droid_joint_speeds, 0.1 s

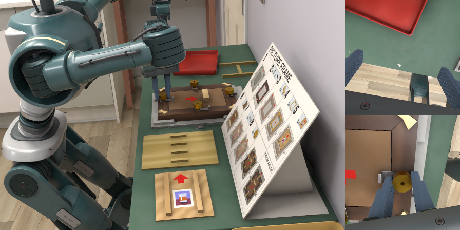R joints 102 11 -99 112 -81 81 -6, 324 22 58, 0 -1 -100, -97 -26 0, 26. L joints 112 75 -92 123 106 -103 50, 345 312 154, 0 0 -100, 0 -100 0, 110. Torso joints 328. Base. Camera 371 -1265 662, -1 88 -47, 100 -2 -8

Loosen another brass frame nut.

[-0.11, 0.02, 0.10, 0.02, -0.09, 0.10, -1.87, 0.86, 0.00, 0.00, 0.00, 0.00, 0.00, 0.00, 0.00, 0.00, 0.000, 0.000, 0.000, 0.00]
